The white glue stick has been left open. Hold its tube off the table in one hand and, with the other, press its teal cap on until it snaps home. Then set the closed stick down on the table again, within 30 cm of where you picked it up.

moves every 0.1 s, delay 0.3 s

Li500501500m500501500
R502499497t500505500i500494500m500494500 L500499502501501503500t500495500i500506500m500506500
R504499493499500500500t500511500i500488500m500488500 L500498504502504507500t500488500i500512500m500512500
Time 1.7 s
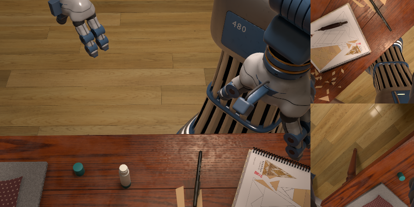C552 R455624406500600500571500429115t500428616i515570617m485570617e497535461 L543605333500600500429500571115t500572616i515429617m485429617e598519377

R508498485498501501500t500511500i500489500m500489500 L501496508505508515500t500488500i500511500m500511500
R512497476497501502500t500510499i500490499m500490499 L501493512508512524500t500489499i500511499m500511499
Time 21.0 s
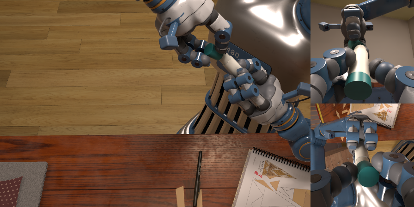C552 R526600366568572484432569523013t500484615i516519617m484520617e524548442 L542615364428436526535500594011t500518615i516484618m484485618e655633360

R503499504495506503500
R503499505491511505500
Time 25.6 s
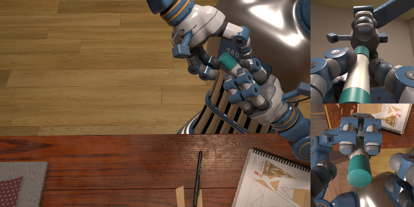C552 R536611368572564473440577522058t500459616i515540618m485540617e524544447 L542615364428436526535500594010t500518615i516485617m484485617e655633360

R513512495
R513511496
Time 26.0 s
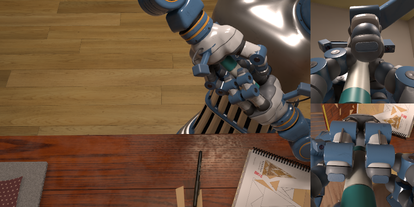C552 R542617365571564473440577522058t500459616i515540618m485540617e526546444 L542616364428436526534500594010t500518615i516485617m484485617e656633360

R514512496
R516512496 Li499503499m501503499
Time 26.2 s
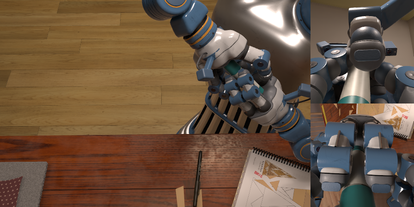C552 R545620364571564473440577522058t500459616i515540618m485540617e526546443 L542616364428436526534500594010t500518615i516485617m484485616e656633360

R516512497
R516512497
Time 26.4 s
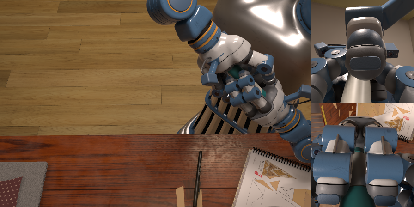C552 R546621363571564472440577522058t500459616i515540618m485540617e526547442 L543617364428436526534500594010t500518615i516485617m484485617e656633360

R517511498
R516510498
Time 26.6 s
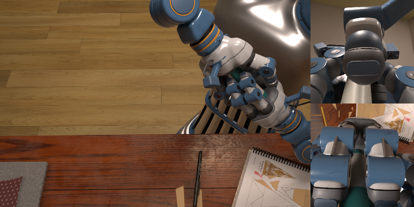C552 R547622363571564471440576522058t500459616i515540618m485540617e527547442 L543617363428436526534499594010t500518615i517485617m483485616e657633360

hold
L491489506
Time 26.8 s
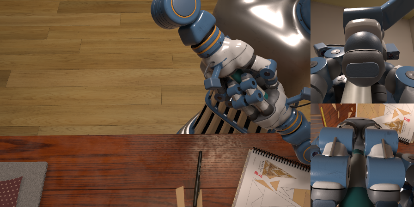C552 R548623362571564471440576522058t500459616i515540618m485540617e527547442 L544618363427436526534499594010t500518615i517486617m483486616e657633360

hold
R514508499
R510504501
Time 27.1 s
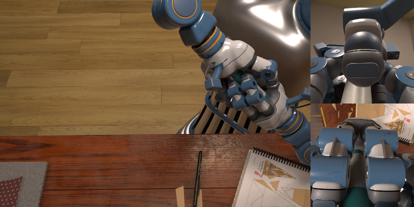C552 R548623362571564471440576522058t500459616i515540618m485540617e527547442 L544618363427436526534499594010t500518615i517486617m483486616e657632360

R503499503
R492489507
R481480510
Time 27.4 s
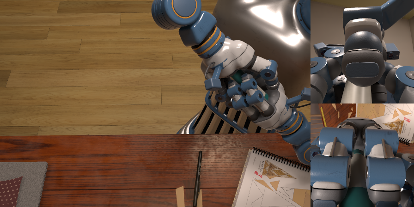C552 R547622363571564471440577522058t500459616i515540618m485540617e527547442 L544617363427436526534500594010t500518615i517486617m483486617e657632360

R472474512
R469472513
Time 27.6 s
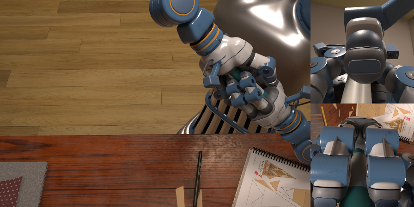C552 R546620364572564472440577522058t500459616i515540618m485540617e526546443 L542616364428436526535500594010t500518615i517485617m483485617e656633360

R477478510
R486487506
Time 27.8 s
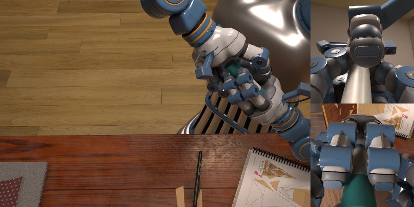C552 R540614366572564473440577522058t500459616i515540618m485540617e525545446 L541615364428436527535500594011t500518615i517485617m483485617e655633360

R493494502
R498498501
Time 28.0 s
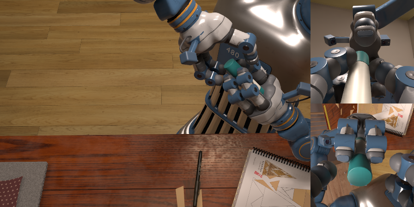C552 R534609368572564473440577522058t500459616i515540618m485540617e523544449 L541615364428436527535500594011t500518615i517485617m483485617e655633360

hold
hold
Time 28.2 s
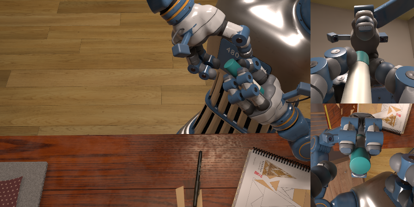C552 R533608369572564473440577522058t500459616i515540618m485540617e523544449 L542615364428436526535500594011t500518615i517485617m483485617e655633360

hold
hold
R500500500497496502500t500505500i500495500m500495500
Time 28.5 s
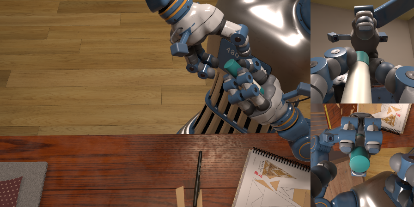C552 R533608369572564473440577522058t500459616i515540618m485540617e523544449 L542615364428436526535500594011t500518615i517485617m483485617e655633360

R500500500492492504500
R501499499486487506500t500505500i500495500m500495500
R501499499481483508500t500505500i500495500m500495500
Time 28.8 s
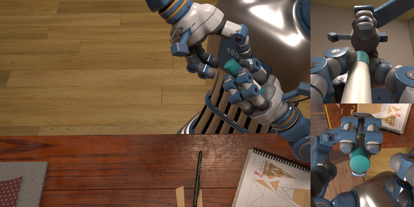C552 R533608369572564473439576522058t500459616i515540618m485539617e523544449 L542615364428436526535500594011t500518615i517485617m483485617e655633360

R502499498478481510500t500505500i500495500m500495500
R502499498478481510500t500506500i500495500m500495500
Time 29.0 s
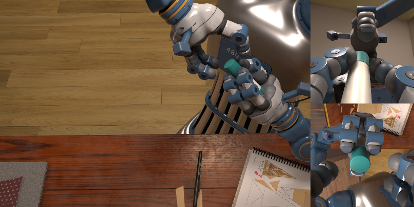C552 R533608369571565474435576511051t500463616i515536618m485536617e522544449 L542615364428436526535500594011t500518615i517485617m483485617e655633360

R502500497481483509500t500506500i500495500m500495500e500500500
R502500497484486507500t500506500i500494500m500495500
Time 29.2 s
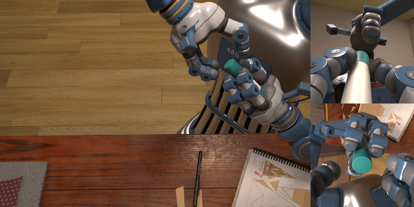C552 R533608368571565473431571490047t500465616i515534618m485534617e521544450 L542615364428436526535500594011t500518615i517485617m483485617e655633360

R503499497489490505500t500506500i500494500m500495500
R502499498493494503500t500506500i500494500m500495500
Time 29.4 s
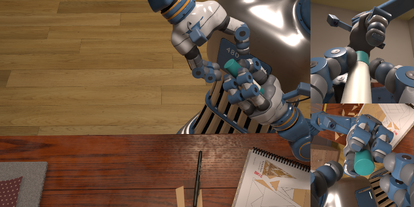C552 R533608368570566472429563469041t500468616i515531618m485531617e521544450 L542615364428436526535500594011t500518615i517485617m483485617e655633360

Rt500506500i500494500m500495500
R501500499t500506500i500494500m500495500
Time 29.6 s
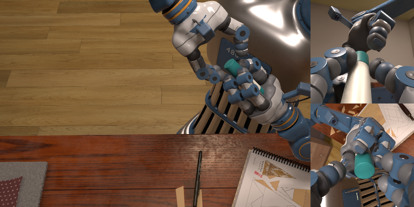C552 R534608367570566472430555456035t500472616i515529618m485529617e521544450 L542615364428436526535500594011t500518615i517485617m483485617e655633360

R500500500500500500500t500506500i500494500m500495500
Rt500506500i500494500m500495500
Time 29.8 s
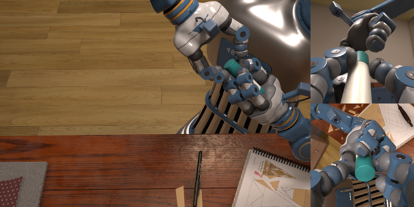C552 R534608367569566472430552451029t500475616i515525618m485526617e521544450 L542615364428436526535500594011t500518615i517485617m483485617e655633360

Rt500506500i500494500m500495500
Rt500501500i500494500m500494500
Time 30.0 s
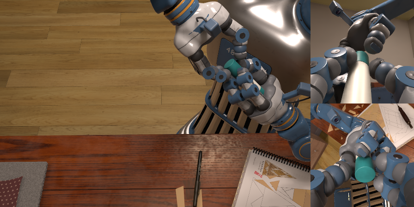C552 R534608366569566472430552451023t500478616i515522618m485524618e521544450 L542615364428436526535500594011t500518615i517485617m483485617e655633360

R500499500t500500499i500493500m500496499
R499499500t500503499i500495501m500498499
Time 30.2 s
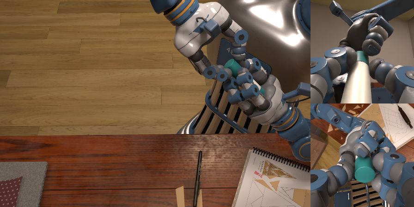C552 R534608367569566472430552451017t500481617i515519618m485521618e521544450 L541615364428436526535500594011t500518615i517485617m483485617e655633360

Rt500507497i500497498m500498498
R500499501t500510496i500497497m500496498
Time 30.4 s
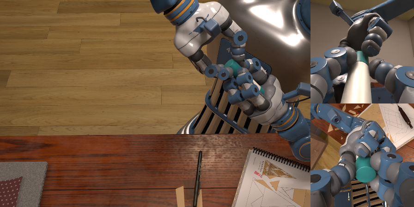C552 R534608367569566472430552451015t500481617i515517619m485520618e521544450 L542615364428436526535500594010t500518615i517485617m483485617e655633360

Rt500509496i499497496
Rt500506497i499497497m501496498
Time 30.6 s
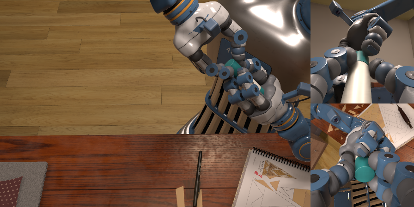C552 R534608367569566472430552451014t500481617i515515620m485519618e521544450 L542615364428436526535500594011t500518615i517485617m483485617e655633360

Rt500506497i499495497m502495498 Lt500498499i499502499m502502499
R499499500 Lt500499500i500501500m501501500
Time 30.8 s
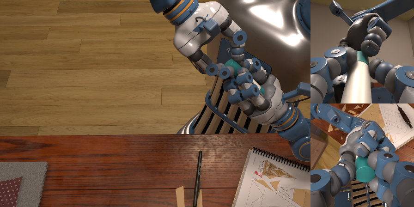C552 R534608367570566472430552451012t500483616i516516618m484519618e521544450 L541615364428436526535500594011t500518615i517485618m483485617e655633360

Rt500507496m502494497 Lt500501500i500499500m500499500
Ri498495497 Lt500502500i500499500m500499500
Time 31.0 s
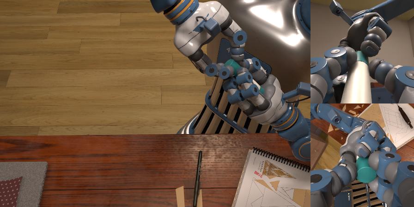C552 R534607367570566472430552451012t500483616i516516618m484519618e521544450 L541615364428436526535500594011t500518615i517485618m483485617e655633360

Lt500502500i500498500m500498500
Lt500503500i500497500m501498500
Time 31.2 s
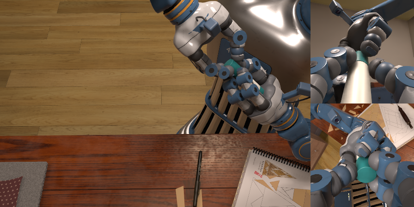C552 R534607367570566472430552451012t500484616i516516618m484519618e521544450 L541615364428436526535500594012t500518616i517484618m483484618e655633360

R499499501 L501501500t500506500i499493499m501493499
R496496502 L505504499t500511500i499488500m502488499
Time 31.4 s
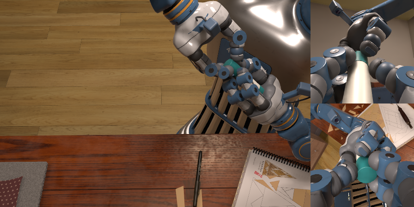C552 R534607367569566472430552451011t500484616i516516617m484519617e521544450 L541615364428436526535500594014t500520616i517484618m482483618e655633360

R491491504 L510508497t500516500i498484500m503481499
R483483508 L516513494t500513500i499485500m502485500
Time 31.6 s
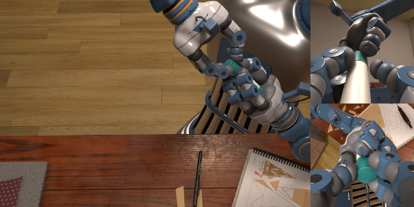C552 R534607367569566472430552451011t500484616i516516617m484519617e521544450 L542615364428436527535500594018t500522616i517482618m482481617e655633360

R474479510500500501500 L519517492i499490500m501490501
R464492505501500503500t500506497i497495497m503495497 L516514494m500496501
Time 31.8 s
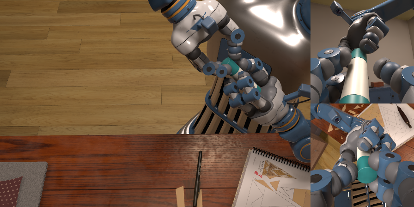C552 R532606367569566472430552451011t500484616i516516617m484519617e520544451 L544617364428436527535500594032t500529616i516475618m484474617e657633360

R459511497502500506500 L510508496
R460529490505500511500 L504505498
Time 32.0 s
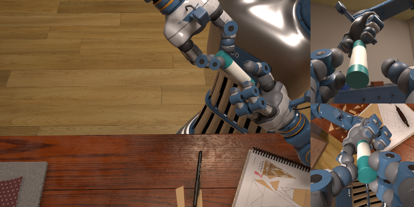C552 R526601369569567472430552451011t500484616i516516617m484519617e519544453 L548621362428436526535500594047t500536616i516467617m485466617e659633362

R466539486507500516500
R471543484508500521500
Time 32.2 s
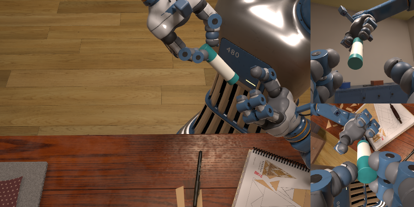C552 R517603369566570472428549451011t500484616i516516617m484519617e517547450 L550623361428436526535500594050t500537616i515465618m485465618e661633362

R473545484509500524500
R475546484510500525500 L500499500
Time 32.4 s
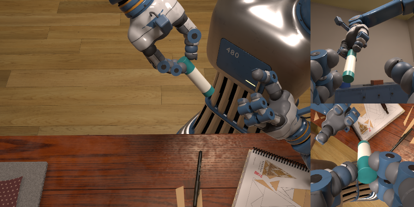C552 R509611366558578476422543454011t500484616i516516617m484519617e516553444 L550623361428436526535500594050t500537616i515465618m485464618e661633362

R477547484510500525500i496495498m504494498
R479549484509500523500
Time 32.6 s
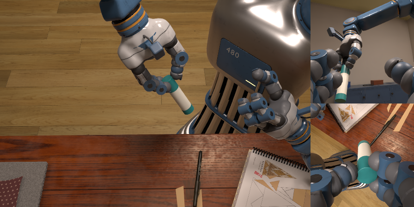C552 R503621362543588482416532456011t500484616i516516617m484519617e518558438 L551623361428436526535500594050t500537616i515465618m485464618e661633362

R481549486507500520500
R485545489506500516500
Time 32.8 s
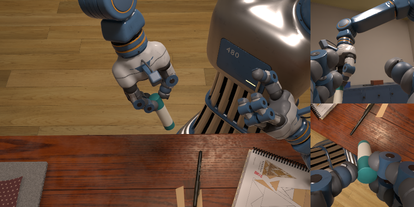C552 R498631359526596489411519458011t500484616i516516617m484519617e521564431 L550623361428436526535500594050t500537616i515465618m485464618e661633362

R490540492504500512500
R495533495503500509500
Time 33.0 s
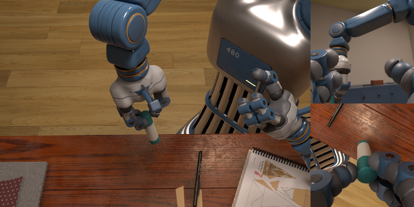C552 R494642356512599494409508459011t500484616i516516617m484519617e524572425 L550623361428436526535500594050t500537616i515465618m485464618e661633362

R498525498502500505500
R500516499
